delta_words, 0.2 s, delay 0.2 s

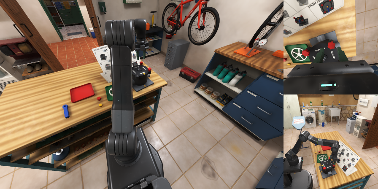R -7 386 762, -1 100 0, 93 1 37, 44. Base. Camera 586, 0 74 67, 100 0 0

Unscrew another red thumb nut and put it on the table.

R right 2 down 3 away 3 cw 2 tipright 1 B500500500
